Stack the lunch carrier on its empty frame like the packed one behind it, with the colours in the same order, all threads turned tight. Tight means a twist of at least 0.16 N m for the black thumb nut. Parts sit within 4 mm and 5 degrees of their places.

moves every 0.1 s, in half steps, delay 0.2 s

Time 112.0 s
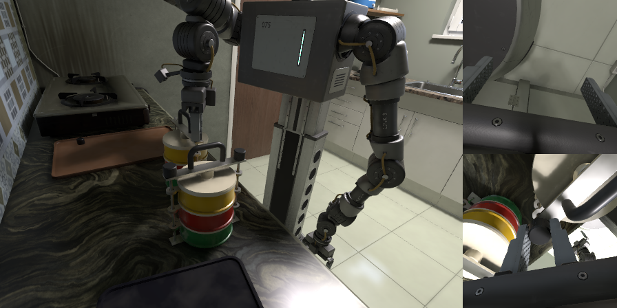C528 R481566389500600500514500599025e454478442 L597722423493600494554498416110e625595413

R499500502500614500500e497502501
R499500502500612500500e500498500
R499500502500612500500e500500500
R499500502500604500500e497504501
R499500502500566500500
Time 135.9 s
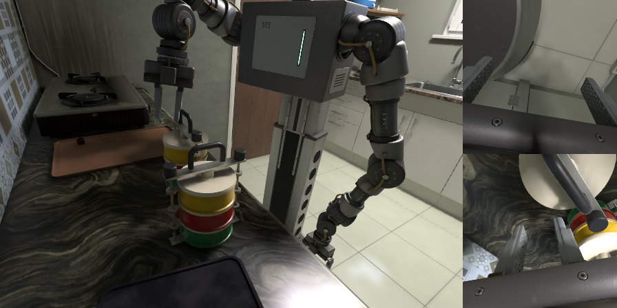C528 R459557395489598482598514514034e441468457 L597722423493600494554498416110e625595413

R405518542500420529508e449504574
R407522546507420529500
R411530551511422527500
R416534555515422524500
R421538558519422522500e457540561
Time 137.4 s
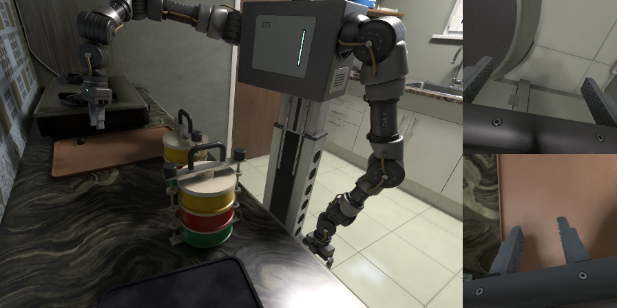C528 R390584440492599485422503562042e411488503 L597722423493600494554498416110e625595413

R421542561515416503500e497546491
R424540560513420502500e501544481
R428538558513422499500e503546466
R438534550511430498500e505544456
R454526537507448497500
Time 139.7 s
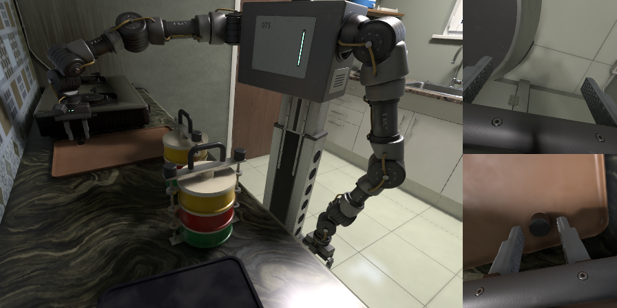C528 R360607462501600500409501458042e413514489 L597722423493600494554498416110e625595413

hold
hold
hold
R500498500499498502460
R500500500499498502460
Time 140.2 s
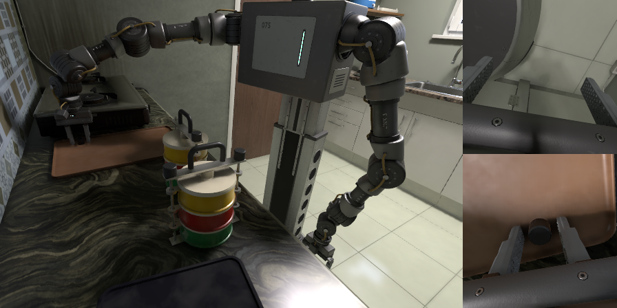C528 R360611462500600500409500458042e414517488 L597722423493600494554498416110e625595413

R500500500500500500460
R500500500501500498472
R501500498
hold
R500490500
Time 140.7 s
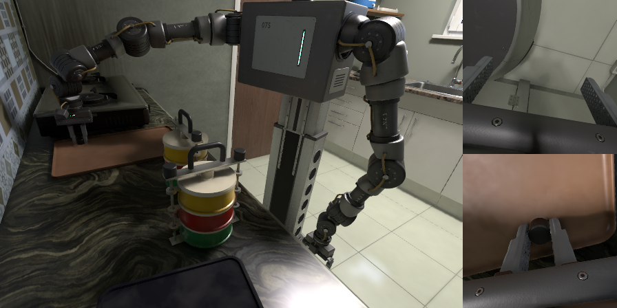C528 R360611462500600500410500457025e414517488 L597722423493600494554498416110e625595413

R499470502
R500456500
R503452499
R502464501
R502482501
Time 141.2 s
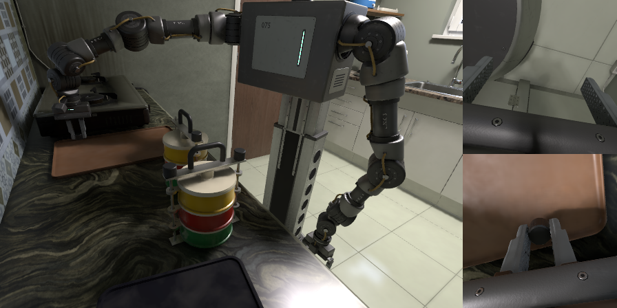C528 R360605462500600500410500457025e413513490 L597722423493600494554498416110e625595413

hold
hold
R518490491497492505500
R538474479493482510500
R557454468490472515500
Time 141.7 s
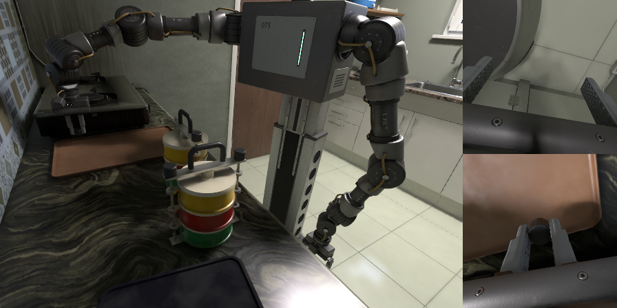C528 R361601462500600500410500457025e412509491 L597722423493600494554498416110e625595413

R571446461489464517500
R579444454490460519500
R581446453492460519500
R584444453494460520500
R584446457497460519500
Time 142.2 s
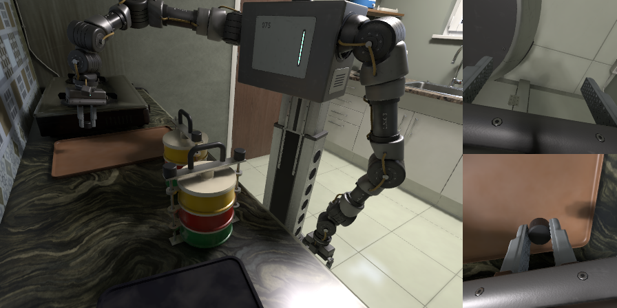C528 R375590453487599490425484436025e409495510 L597722423493600494554498416110e625595413

R585450458498460518500
R591454457502460516500
R593460461507460512500
R595462462510460507500
R598468464514462504500
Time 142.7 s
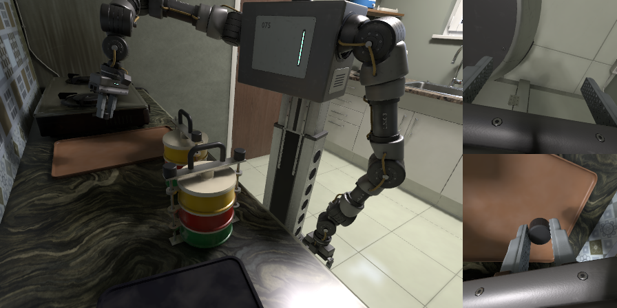C528 R401574440474595480462471412025e411485510 L597722423493600494554498416110e625595413

R601472467516462501500e527458427
R605476469518460495500e533458426
R605482471521460490500
R607484473522460488500
R607486473520462487500
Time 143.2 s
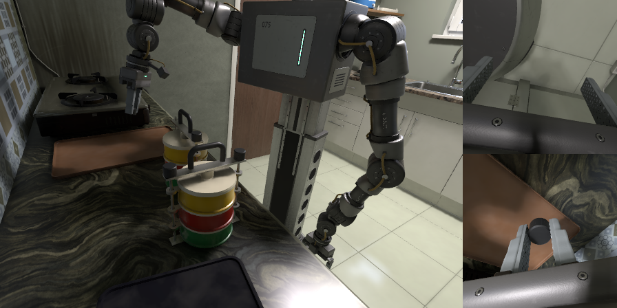C528 R428567431481597484497483401025e417474493 L597722423493600494554498416110e625595413

R606486474520462484500
R600486475517464485500
R577488482512470486500
R554492488508478488500
R528496494
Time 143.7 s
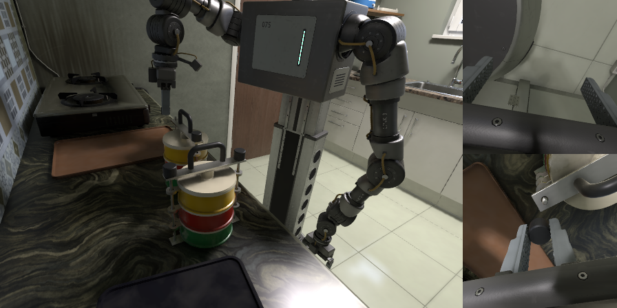C528 R453563424494600497528498404025e427469474 L597722423493600494554498416110e625595413

R508500498501498498500
hold
hold
R499508502
R499516504
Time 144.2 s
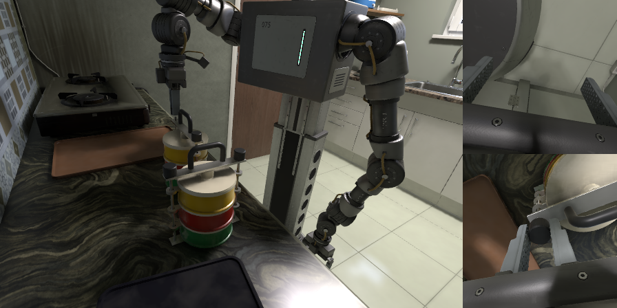C528 R461562422500600500537500407025e430469470 L597722423493600494554498416110e625595413

R499516504
R499514502
R500510500
R500506500500506500500
R500500500500546500500
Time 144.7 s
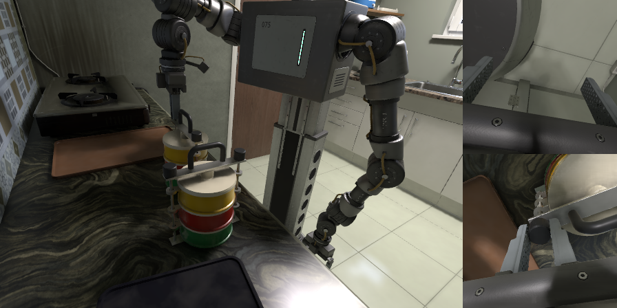C528 R461566423500600500537500407025e429471469 L597722423493600494554498416110e625595413

R500500500500588500500e498504499
R500500500500608500500
R500500500500612500500
R500500500500612500500
R500500500500612500500e498508499
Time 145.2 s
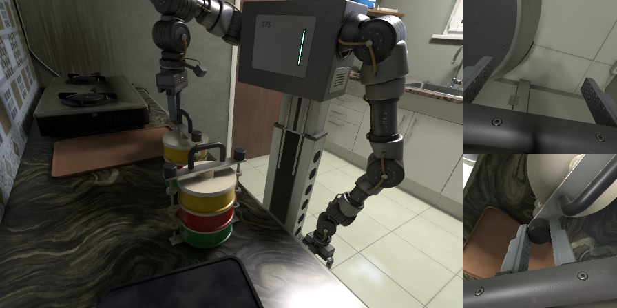C528 R461566423500600500474500403025e428473469 L597722423493600494554498416110e625595413

R500500500500614500500e504490501
R500500500500612500500e504488501
R500500500500612500500
R500500500500614500500
R500500500499612502500e498506499
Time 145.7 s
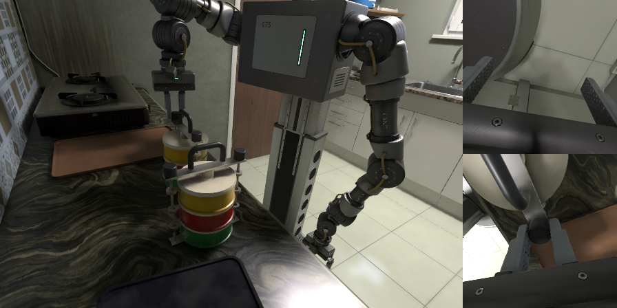C528 R461566423500600500403500474025e428473469 L597722423493600494554498416110e625595413

R500500500499612502500e504488501
R500500500500612500500e504488501
R500500500500614500500
R500500500499612502500
R500500500499612502500e498504499
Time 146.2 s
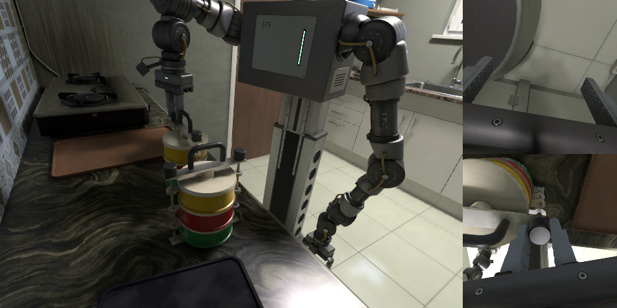C528 R461566423500600500429500571025e428474469 L597722423493600494554498416110e625595413

R500500500500612500500e508484498
R500500500499612502500
R500500500499612502500
R498500499498614499500e494512501
R500500500498614499500e502494501
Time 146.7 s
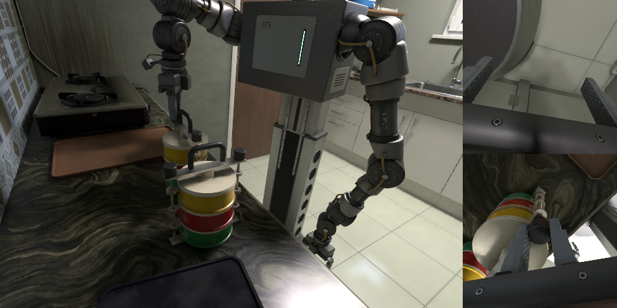C528 R461566423499600500525500597025e428474469 L597722423493600494554498416110e625595413

R500500500499612502500e506486499
R500500500500612500500
R500500500498606499500e496506502
R500500500497566501500
R500500500499524502500
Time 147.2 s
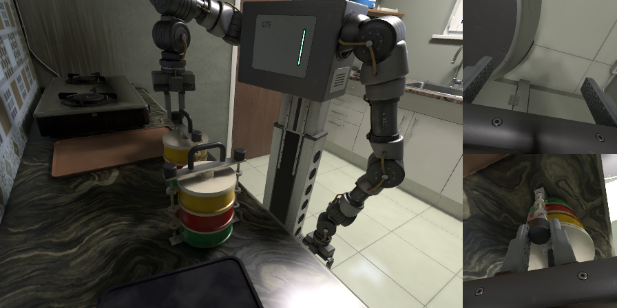C528 R461566423500600500596500527025e428474469 L597722423493600494554498416110e625595413

hold
hold
R500500500500500500510
R500500500500500500507
hold
hold
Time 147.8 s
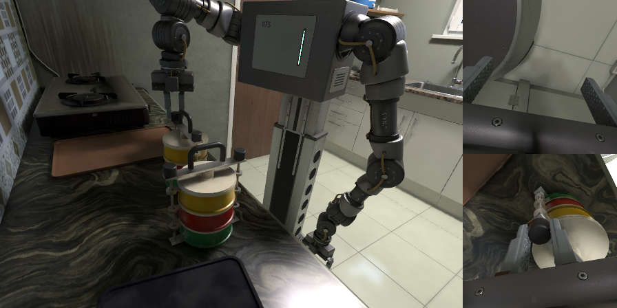C528 R461566423500600500600500507025e428474469 L597722423493600494554498416110e625595413

R500500500499494502500
R500500500500454500500
R500498500500412500500
R500498500500392500500e507486500
R500500500500388500500
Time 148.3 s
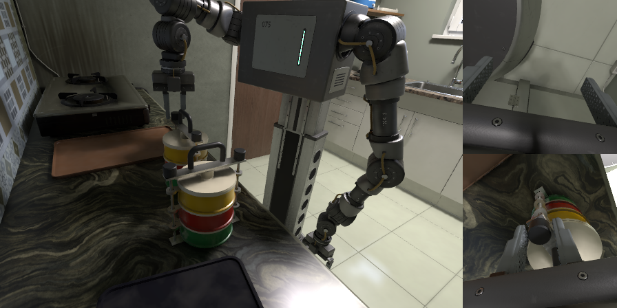C528 R461566423500600500595500530032e428474469 L597722423493600494554498416110e625595413

R500500500500388500500
R500500500500388500500e508484498
R500500500500386500500
R499500502500386500500
R499500502499388502500
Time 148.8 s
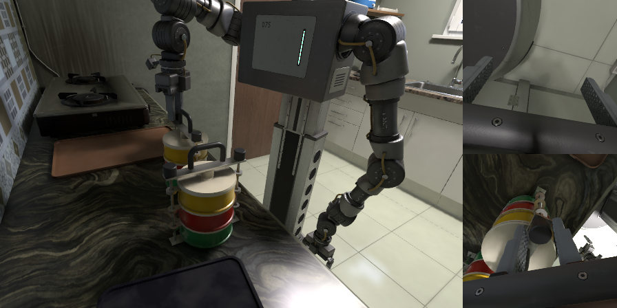C528 R461566423500600500533500594032e429471469 L597722423493600494554498416110e625595413

R500500500499388502500e511484498
R500500500502386501500
R500498500502388501500
R500498500500388500500
R500500500500388500500e508486498
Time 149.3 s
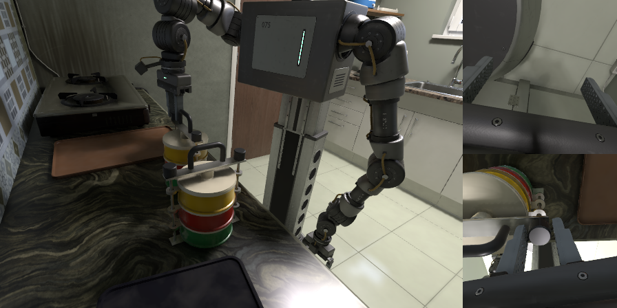C528 R460566423499600500426499568032e432467469 L597722423493600494554498416110e625595413

R500500500500388500500
R500500500500388500500
R500500500500388500500e510484499
R500500500500388500500
R502500501500388500500
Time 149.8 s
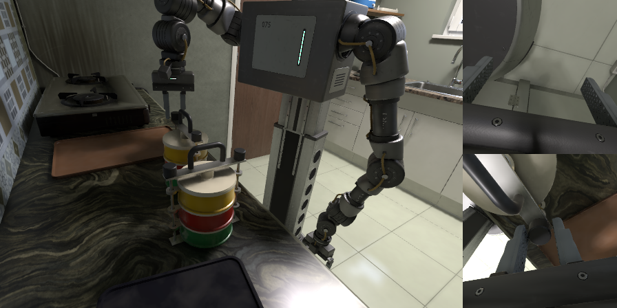C528 R461566423500600500405500470032e433464469 L597722423493600494554498416110e625595413

R500500500500388500500
R500500500500388500500e514484497
R499500502502388501500
R502498501502388501500
R501498498500396500500
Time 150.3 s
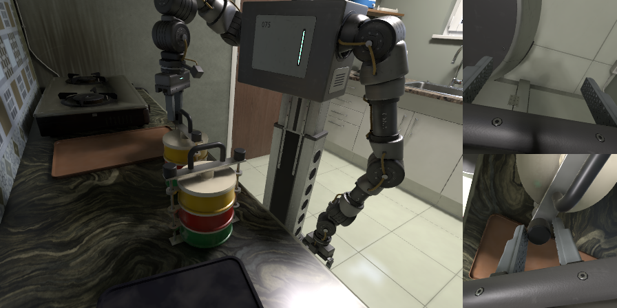C528 R460566423500600500478500403032e436460468 L597722423493600494554498416110e625595413

R500500500500434500500
R499500502500476500500
hold
R500500500500500500491
hold
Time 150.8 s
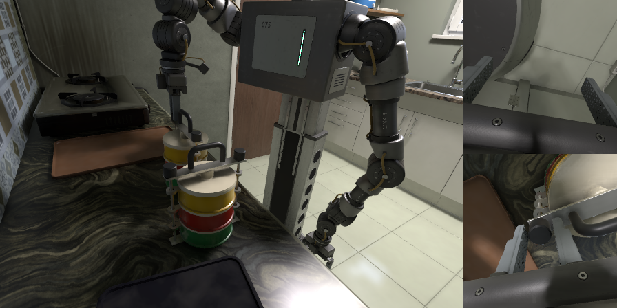C528 R461566423500600500538500407032e438458467 L597722423493600494554498416110e625595413

hold
hold
R500500500500508500500
R500500500500548500500e500502500
R500500500500588500500
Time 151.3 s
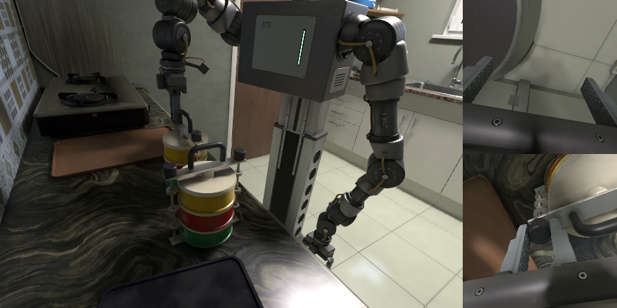C528 R461566423500600500537500407025e438458468 L597722423493600494554498416110e625595413

R500500500500608500500
R500500500498612499500e489512502
R500500500498614499500
R500500500500612500500
R500500500500614500500
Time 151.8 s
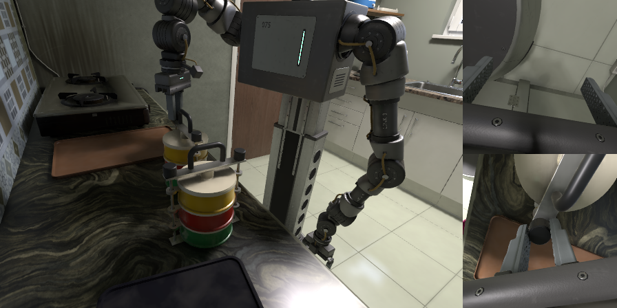C528 R461566423500600500455500411025e436460468 L597722423493600494554498416110e625595413

R500500500500612500500e491512503
R500500500498612499500
R500500500498612499500
R500500500500612500500e493510500
R500500500500612500500
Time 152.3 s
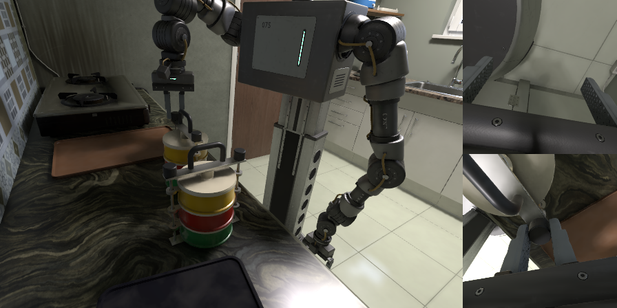C528 R461566423500600500400500495025e433464469 L597722423493600494554498416110e625595413

R500500500500612500500
R500500500500614500500e492512502
R500500500500612500500
R500500500500612500500
R500500500500614500500e494510501
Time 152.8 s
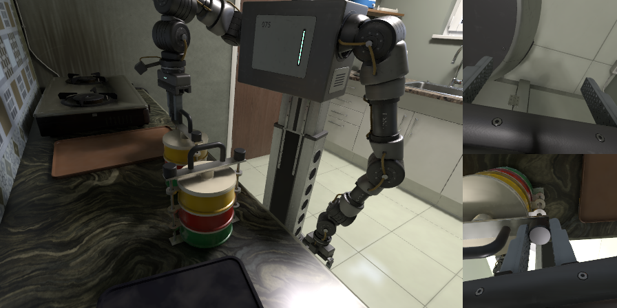C528 R461566423500600500437500578025e431468469 L597722423493600494554498416110e625595413

R500500500500612500500
R500500500500612500500
R500500500498612499500e493512503
R500500500497612501500
R500500500500612500500
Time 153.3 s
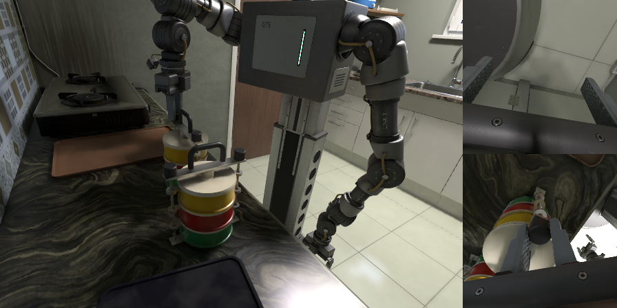C528 R461566423500600500546500589025e429471469 L597722423493600494554498416110e625595413

R500500500500614500500
R500500500500604500500e496508499
R500500500500564500500
R500500500500524500500
hold
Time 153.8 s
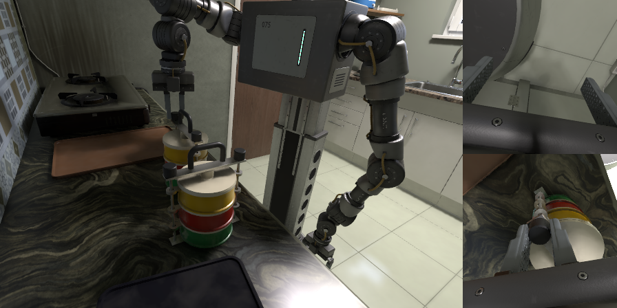C528 R461566423500600500599500511025e428474469 L597722423493600494554498416110e625595413

hold
R500500500500500500507
hold
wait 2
R500500500500492500500
R500500500500452500500
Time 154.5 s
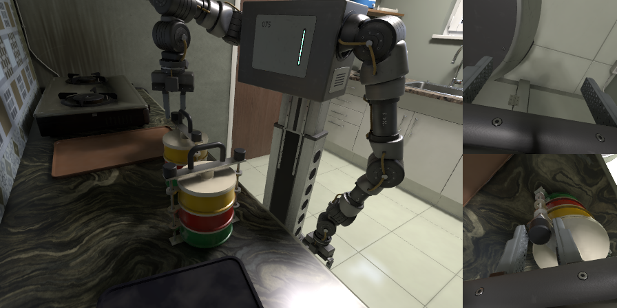C528 R461566423500600500600500507032e428475469 L597722423493600494554498416110e625595413

R500500500500412500500
R500500500500392500500e507486500
R500500500500388500500
R500500500500388500500
R500498500500388500500e507484500
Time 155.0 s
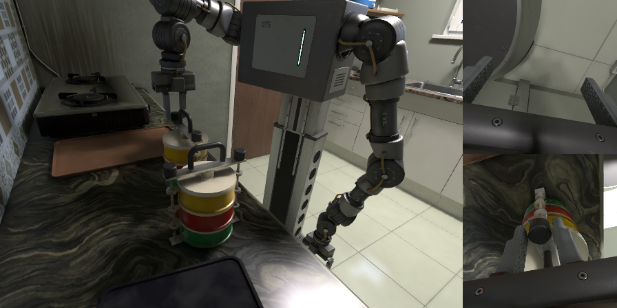C528 R460566423500600500582500558032e428473469 L597722423493600494554498416110e625595413

R500500500500388500500
R500500500500388500500
R500500500500388500500
R500498500499386502500e510482499
R500500500500386500500
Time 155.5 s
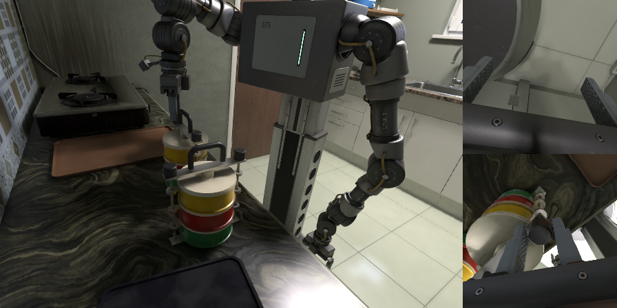C528 R461567423500600500491500600032e430470469 L597722423493600494554498416110e625595413

R502500501500388500500
R500500500500388500500e508484498
R497500501500388500500
R500500500500388500500
R500500500500388500500
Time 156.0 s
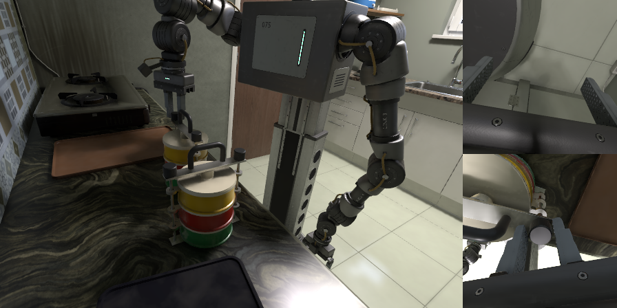C528 R461566423500600500409500542032e432466469 L597722423493600494554498416110e625595413

R500498500500388500500e513484499
R500498500500386500500
R502500501500386500500
R500500500500388500500
R500500500500388500500e512482496
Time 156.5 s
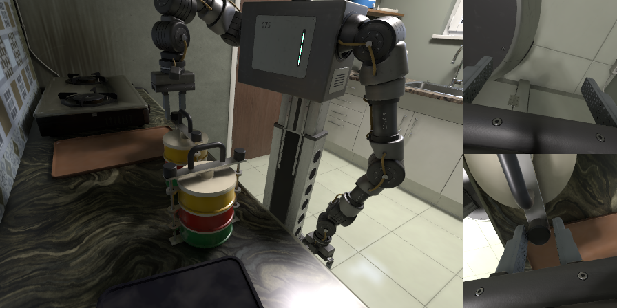C528 R460566423500600500418500443032e435463468 L597722423493600494554498416110e625595413

R499500502500388500500
R502500501500388500500
R500500500500396500500
R500500500500434500500
R500500500500476500500
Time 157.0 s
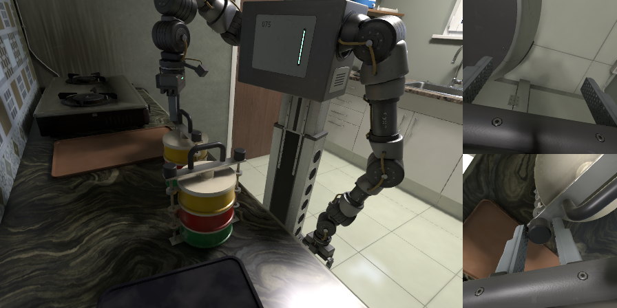C528 R461566423500600500509500400032e437459468 L597722423493600494554498416110e625595414

hold
R500500500500500500491
hold
hold
hold
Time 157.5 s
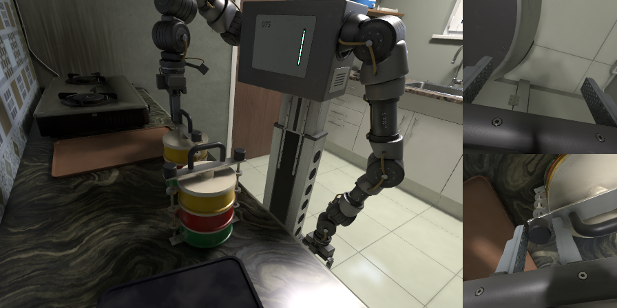C528 R461566423500600500538500407031e438458467 L597722423493600494554498416110e625595413

R500500500500508500500
R500500500500546500500e502500501
R500500500500588500500
R500500500500610500500
R500500500500612500500
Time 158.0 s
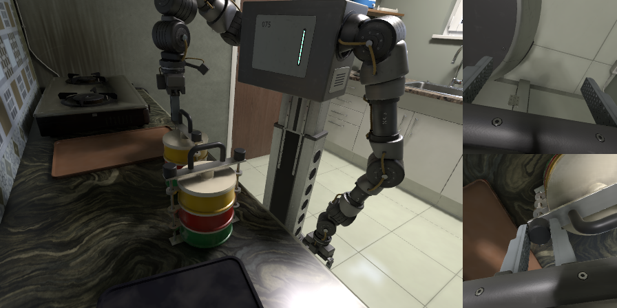C528 R461566423500600500525500403025e438458468 L597722423493600494554498416110e625595413

R500500500500612500500e492508502
R500500500500612500500
R500500500500614500500
R500500500498612499500
R500500500497612501500e492512502
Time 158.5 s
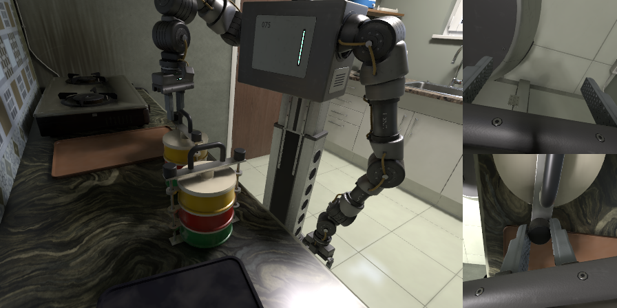C528 R461566423500600500429500429025e435462468 L597722423493600494554498416110e625595413

R500500500500612500500
R500500500500612500500
R500500500500612500500e493512500
R500500500500612500500
R500500500500614500500
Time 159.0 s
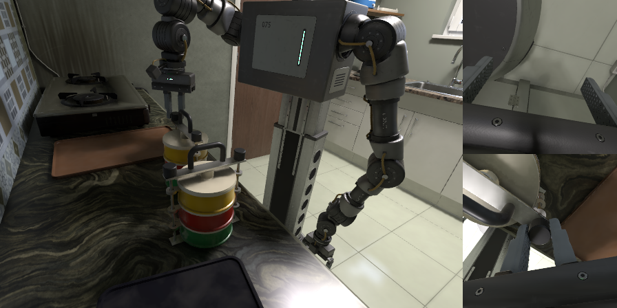C528 R461567423500600500403500526025e432466469 L597722423493600494554498416110e625595413

R500500500500614500500e494510501
R500500500500612500500
R500500500500612500500
R498500499498612499500
R500500500498614499500e494512501
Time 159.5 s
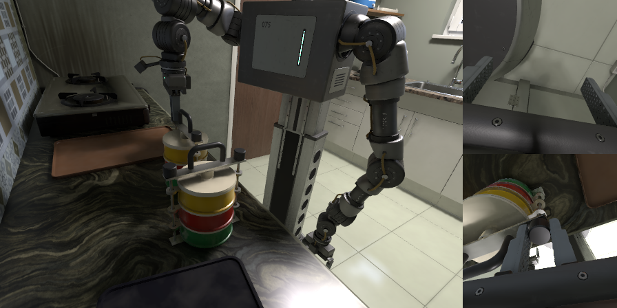C528 R461567423500600500474500597025e431469469 L597722423493600494554498416110e625595413

R500500500500614500500
R500500500500612500500
R500500500500612500500e494510501
R500500500500612500500
R500500500500604500500
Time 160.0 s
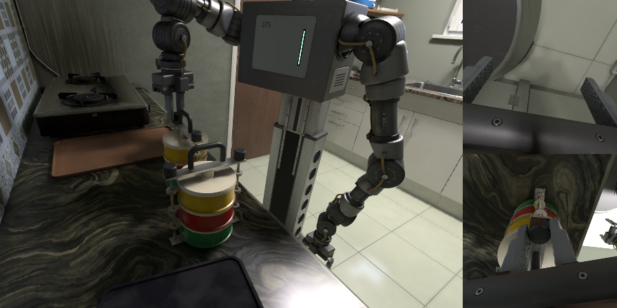C528 R461567423500600500571500571025e428473469 L597722423493600494554498416110e625595413

R500500500500566500500
R500500500500524500500
hold
hold
R500500500500500500507
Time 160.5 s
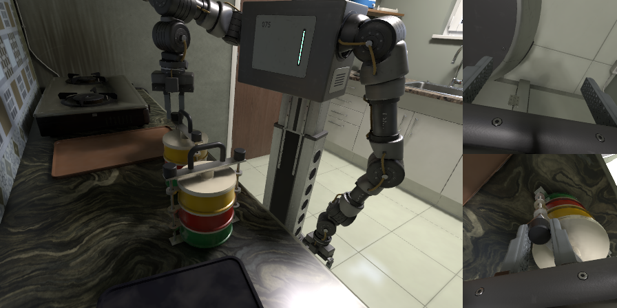C528 R461567423500600500600500507025e427475469 L597722423493600494554498416110e625595413

hold
hold
hold
R500500500500492500500
R500500500500452500500e504490501
R500500500500412500500
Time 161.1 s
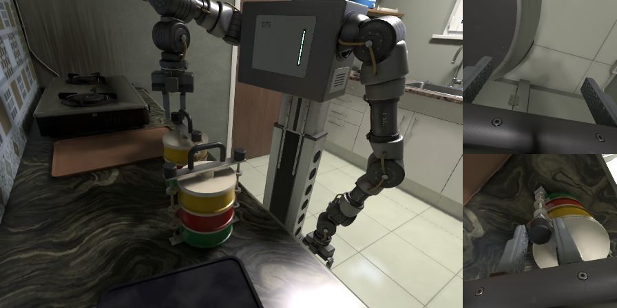C528 R461567423500600500600500507032e427475469 L597722423493600494554498416110e625595413

R500498500499392502500
R500498500500388500500e507484500
R500500500500388500500
R500500500500386500500
R500500500500388500500
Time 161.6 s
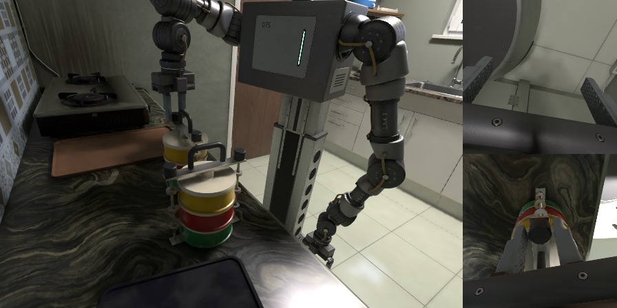C528 R461567423500600500568500573032e429473469 L597722423493600494554498416110e625595413

R500500500500388500500e508482498
R499500502500388500500
R500498500499388502500
R500500500499388502500
R500500500502386501500e511482498
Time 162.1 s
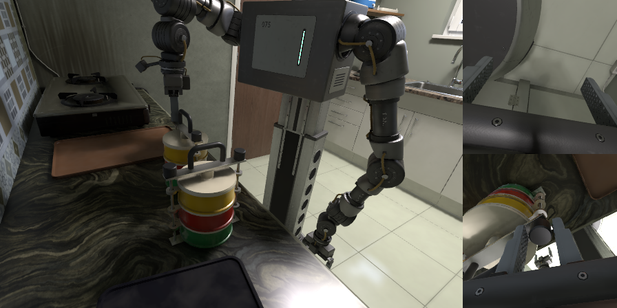C528 R460567423500600500480500598032e430469469 L597722423493600494554498416110e625595413

R500500500502386501500
R500498500500388500500
R502500501500388500500
R499500502500388500500e510484499
R500500500500386500500
